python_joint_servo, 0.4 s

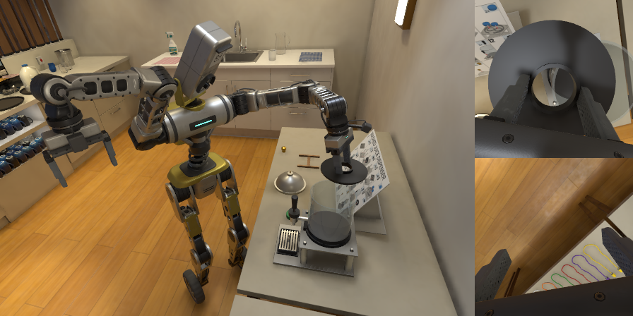R joints 142 -13 97 80 41 103 105, 344 -431 562, 0 0 -100, -10 100 0, 110. L joints 103 44 -90 78 -94 92 49, 566 282 370, 25 7 -97, 27 -96 0, 58. Torso joints 467. Base. Camera 1032 -415 941, -72 43 -55, 56 83 -8
right.servo_j([2.475, -0.224, 1.701, 1.391, 0.713, 1.800, 1.835])
right.gripper.move(0.110)
left.servo_j([1.806, 0.765, -1.572, 1.368, -1.640, 1.597, 0.862])
left.gripper.move(0.058)
torso.move(0.467)
base.move(0.000, 0.000, 0.000)

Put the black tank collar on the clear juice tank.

right.servo_j([2.473, -0.227, 1.701, 1.392, 0.715, 1.800, 1.836])
left.servo_j([1.805, 0.772, -1.570, 1.373, -1.640, 1.594, 0.862])
left.gripper.move(0.048)
base.move(0.000, 0.000, -0.065)
